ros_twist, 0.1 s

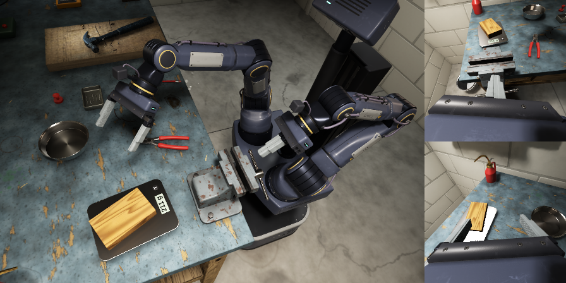R 628 36 209, 65 41 -64, 53 -85 0, 110. L 263 168 154, 77 0 -64, -13 -98 -16, 0. Camera 586 495 772, -26 -53 -81, -94 34 8

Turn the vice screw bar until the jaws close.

right_twist: {linear: {x: -0.001, y: 0.002, z: -0.029}, angular: {x: 0.00, y: 0.00, z: 0.00}}
right_gripper: {position: 0.110}
left_twist: {linear: {x: -0.001, y: 0.001, z: -0.031}, angular: {x: 0.00, y: 0.00, z: 0.00}}
left_gripper: {position: 0.000}
